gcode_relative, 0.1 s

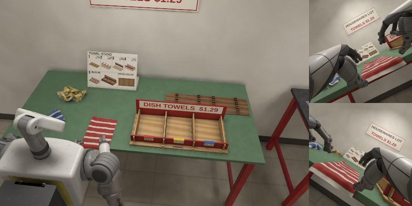R 439 -79 71, 70 25 -67, 66 12 74, 70, tips 12 8 134, 25 94 136, 6 94 135, -11 43 71. L 406 63 48, 74 -19 -64, -65 1 -76, 69, tips 12 -8 134, 25 -94 135, 7 -94 135, -11 -43 71. Base. Camera -454 -491 1363, 71 7 -70, 11 -99 1

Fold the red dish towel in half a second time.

T1 G91 G1 X-7.2 Y1.4 Z-5.8 A0.6 B-1.1 C-1.4 S69.5
T2 G91 G1 X-1.2 Y3.4 Z-2.4 A-0.1 B-1.6 C0.1 S69.4
